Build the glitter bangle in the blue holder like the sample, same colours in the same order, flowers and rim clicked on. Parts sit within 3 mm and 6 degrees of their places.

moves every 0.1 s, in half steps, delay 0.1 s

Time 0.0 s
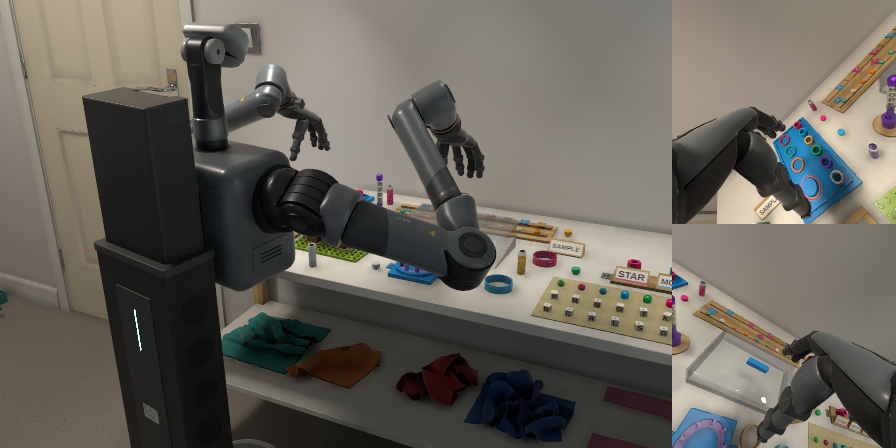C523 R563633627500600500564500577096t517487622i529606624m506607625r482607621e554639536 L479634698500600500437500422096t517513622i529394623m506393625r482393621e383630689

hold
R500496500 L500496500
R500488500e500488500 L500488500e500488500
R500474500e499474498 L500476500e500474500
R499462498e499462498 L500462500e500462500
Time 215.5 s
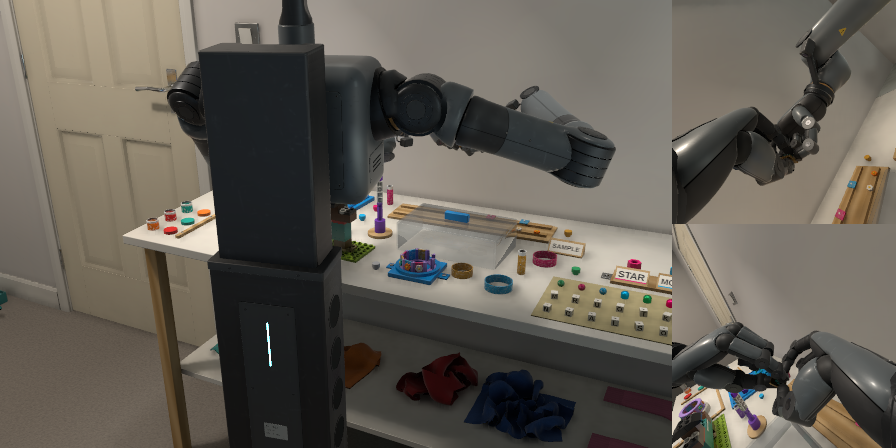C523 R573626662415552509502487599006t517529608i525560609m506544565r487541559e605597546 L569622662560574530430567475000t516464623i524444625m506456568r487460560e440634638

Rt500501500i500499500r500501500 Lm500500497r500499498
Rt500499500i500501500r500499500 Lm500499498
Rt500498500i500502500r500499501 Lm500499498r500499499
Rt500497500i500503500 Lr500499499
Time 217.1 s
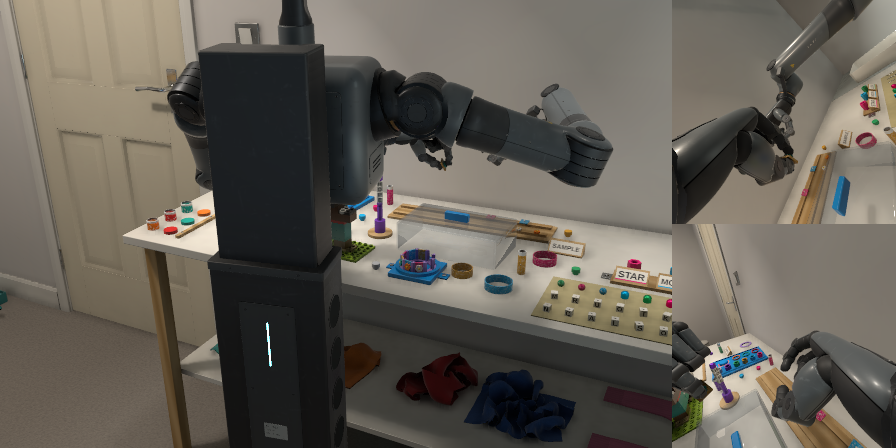C523 R589634661429570503488484598010t517528608i526565609m506544575r487540566e606599551 L558630646553583515416554492000t516464623i524444625m506455563r486457556e427627647

R544544494506486468500 L480546433499530521500
R544546494504484467500 L483546434496530520500
R544548494504484467500 L483548436496530520500
R544548494506486468500 L483550436496530520500
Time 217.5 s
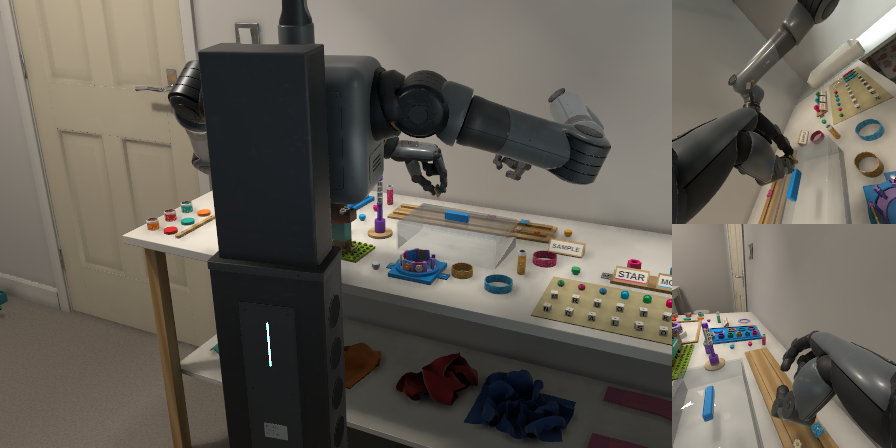C523 R600644659447585498472485595010t517528608i526565609m506544575r487540566e606599555 L554641631541591504409541511000t516464623i524444625m506455563r486457556e426620653

R542548493506486468500 L483552436496530520500
R540548493506484468500 L484552438496528520500
R539550496504484467500 L487556441499528521500
R538554494504486467500 L489560447498528520500
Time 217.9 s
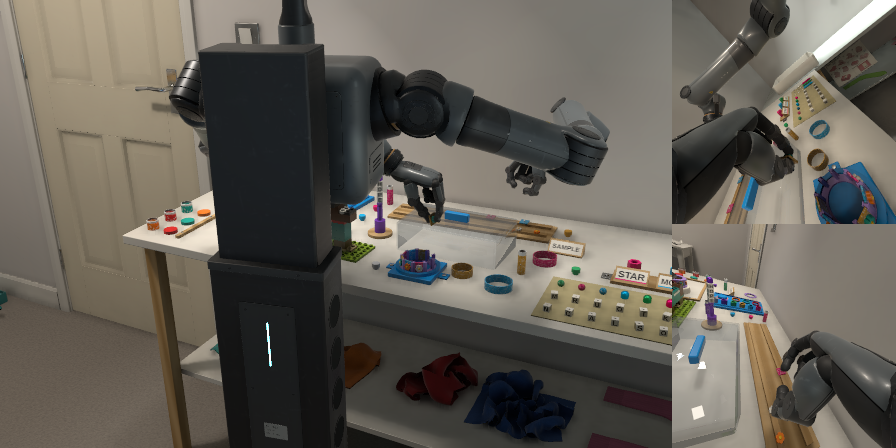C523 R610655658469595498458489590010t517528608i526565609m506544575r487540566e606600558 L550652617527596494409528530000t516464623i524444625m506455563r486457556e431614658

R536556494506486468500 L493556465496522514500
R532556494507486470500 L496546482499512509500
R522552497505488475500 L498526492
R510546497503492482500e499504504 L497508499500502500500
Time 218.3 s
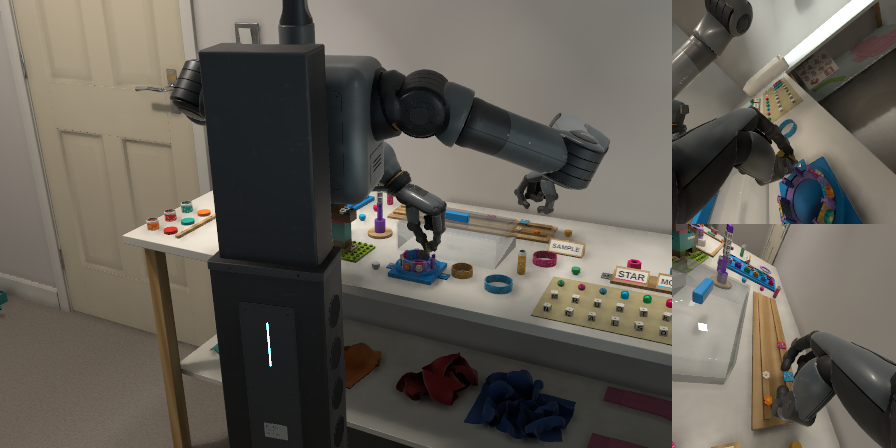C523 R619668656492600499446496584010t517528608i526565609m506544575r487540566e605603559 L548664608515598489412518544000t516464623i524444625m506455563r486457556e439611660

R502526499e501500502
Re500502500 Lt504490497
R500500500
hold
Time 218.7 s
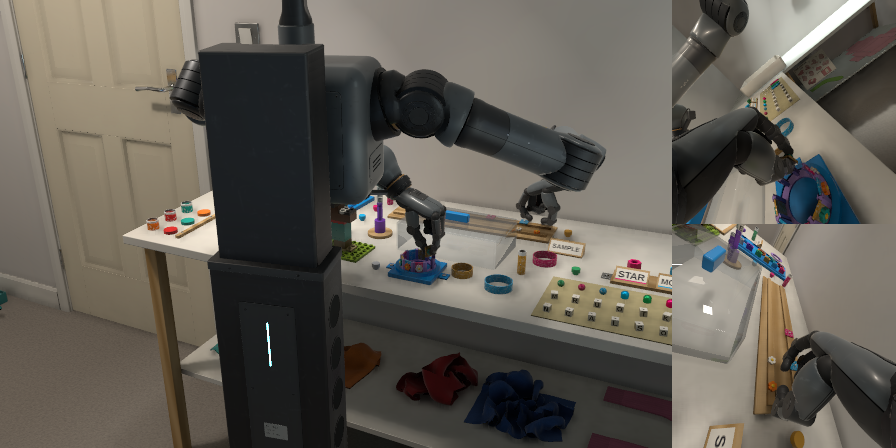C523 R621674656500600500443500582010t517528608i526565609m506544575r487540566e604604560 L547666608515598489412518545000t516464623i524444625m506455563r486457556e439611660

hold
hold
hold
Lt502490497
hold
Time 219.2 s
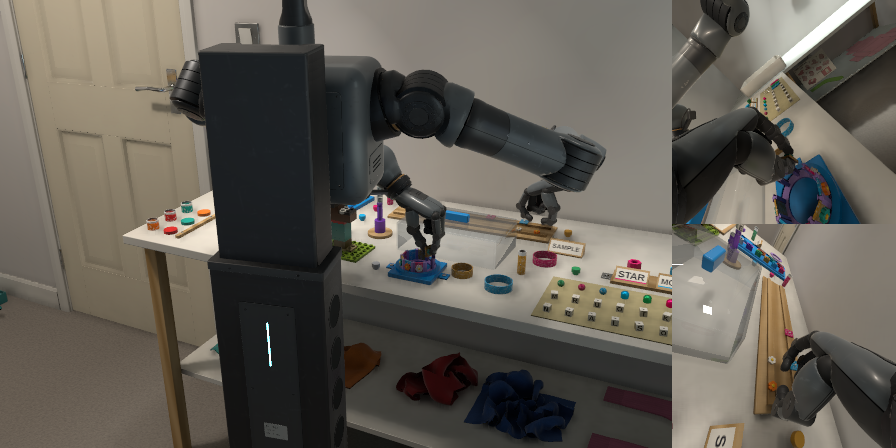C523 R621674656500600500443500582010t517528608i526565609m506544575r487540566e604604559 L548666608515598489412518545000t517464623i524444625m506455563r486457556e439611660

hold
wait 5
Lt503489497
hold
hold
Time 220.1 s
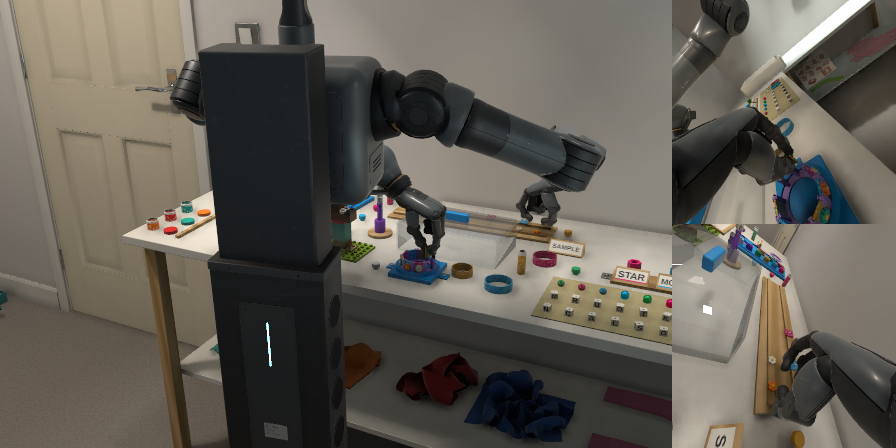C523 R621674656500600500443500582010t517528608i526565609m506544575r487540566e604604559 L548666608515598489412518545000t516464623i524444625m506455563r486457556e439611660

R500514500500502500500 L501504497508502506500
R499528498500504500500 L501510496514502510500e528488503
R499532498 L501508497511502507500
R500526500
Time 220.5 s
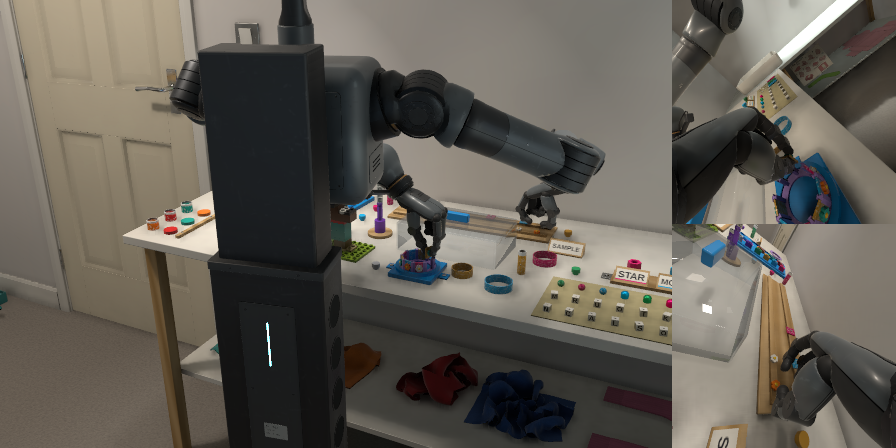C523 R621677656500600500444500583010t517528608i526565609m506544575r487540566e604605560 L547667608511599494412512546000t516464623i524444625m506455563r486457556e442610660

L500504500
R498502501 L498506501
L500508500
L500508500
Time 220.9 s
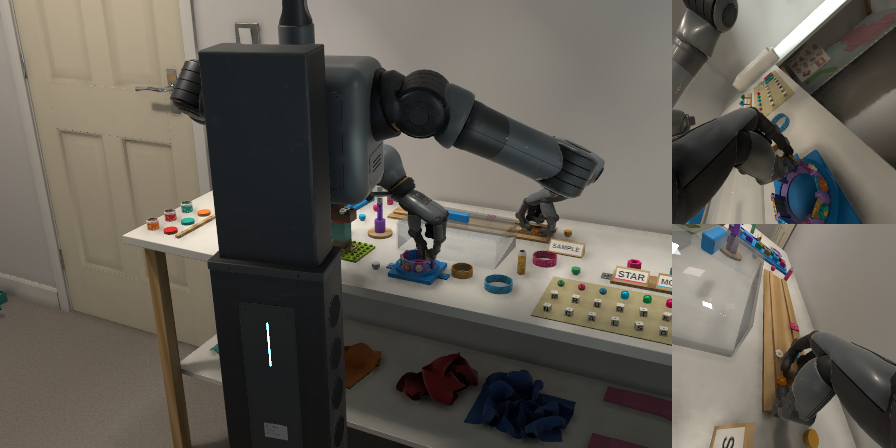C523 R621681656500600500445500583010t517528608i526565609m506544575r487540566e603607561 L548668608510599496412511547000t516464623i524444625m506455563r486457556e443610660

L499506498
hold
hold
hold
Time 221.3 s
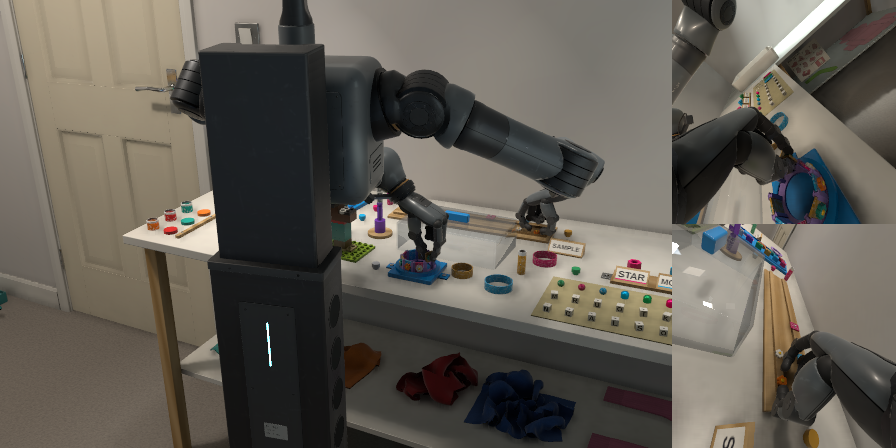C523 R621681656500600500445500583010t517528608i526565609m506544575r487540566e603607560 L548669608510599496412511547000t516464623i524444625m506455563r486457556e443610660

hold
Rt500505500i500494500 L500512500497500497500
L498522501496502493500
Ri500494500 L496524499498512494500i499509497
Ri500494500 L495520497499522498500
